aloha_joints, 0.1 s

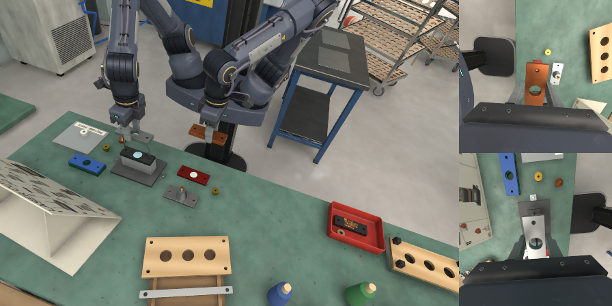R joints -9 39 5 85 -26 63 -64, 523 -141 977, 0 0 -100, -100 0 0, 40. L joints -13 31 11 92 -26 68 -55, 469 102 1031, 0 1 -100, 100 0 0, 42. Torso joints 535. Base. Camera 1032 253 1576, -68 -10 -73, -30 94 16
[-0.222, 0.534, 0.192, 1.609, -0.460, 1.189, -0.962, 0.38, -0.155, 0.683, 0.080, 1.486, -0.447, 1.097, -1.123, 0.36, 0.535, 0.000, 0.000, 0.000]

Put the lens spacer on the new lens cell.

[-0.222, 0.532, 0.193, 1.608, -0.458, 1.192, -0.963, 0.29, -0.149, 0.699, 0.076, 1.496, -0.453, 1.070, -1.120, 0.00, 0.535, 0.000, 0.000, 0.000]
